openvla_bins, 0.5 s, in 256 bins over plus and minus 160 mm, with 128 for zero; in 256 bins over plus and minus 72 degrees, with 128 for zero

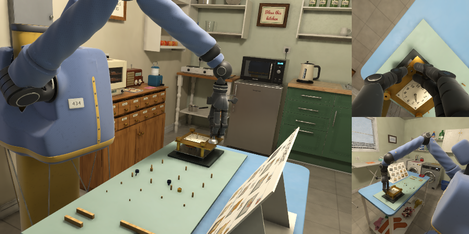R 165 65 1209, -9 96 27, 21 28 -94, 12, tips 0 -18 177, 15 17 177, -15 16 177. Base. Camera 472, 8 -96 -26

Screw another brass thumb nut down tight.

129 128 128 119 226 155 0 128 128 128 128 128 128 128 128 128 128 128 128
